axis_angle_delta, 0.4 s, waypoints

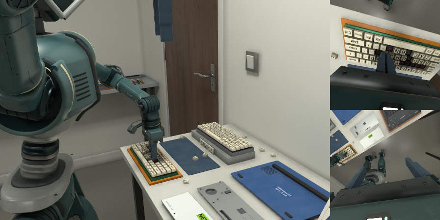R 329 -254 552, 0 0 -100, 0 -100 0, 110. L 309 244 47, 0 0 -100, -27 96 0, 3. Base. Camera 276 -852 599, 8 94 -32, 99 -10 -6

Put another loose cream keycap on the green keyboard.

right position: 0.0 0.0 0.0
left position: 3.5 -4.9 1.2; rotation: 0.00 0.00 1.00 24.0; gripper: 2.7
base: 0.0 0.0 0.0
